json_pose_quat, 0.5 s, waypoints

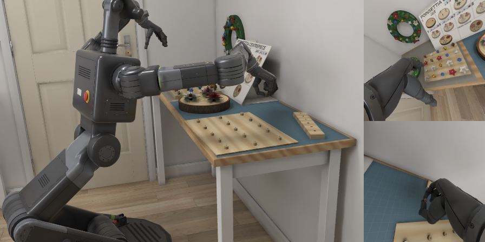R 650 -258 81, 2 -1 -100, 78 -62 2, 1, tips 17 34 106, 19 56 108, 7 44 66, -10 41 59, -21 41 54. L 477 394 265, 0 0 -100, -100 0 0, 96, tips 15 12 123, 21 -106 124, 4 -106 125, -13 -107 122, -28 -104 102. Base. Camera -470 -1451 501, 48 82 -30, 85 -52 -5
{"right": {"position": [0.650, -0.258, 0.081], "rotation": [0.008, 0.900, 0.435, 0.008], "gripper": 0.001, "thumb": [0.017, 0.034, 0.106], "index": [0.019, 0.056, 0.108], "middle": [0.007, 0.044, 0.066], "ring": [-0.010, 0.041, 0.059], "little": [-0.021, 0.041, 0.054]}, "left": {"position": [0.477, 0.394, 0.265], "rotation": [0.002, 0.707, -0.707, 0.000], "gripper": 0.096, "thumb": [0.015, 0.012, 0.123], "index": [0.021, -0.106, 0.124], "middle": [0.004, -0.106, 0.125], "ring": [-0.013, -0.107, 0.122], "little": [-0.028, -0.104, 0.102]}, "base": [0.000, 0.000, 0.000]}

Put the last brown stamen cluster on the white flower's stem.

{"right": {"position": [0.561, -0.112, 0.096], "rotation": [0.011, 0.730, 0.683, 0.020], "gripper": 0.000, "thumb": [0.018, 0.037, 0.104], "index": [0.019, 0.052, 0.106]}, "left": {"position": [0.477, 0.395, 0.264], "rotation": [0.001, 0.707, -0.707, 0.000]}}
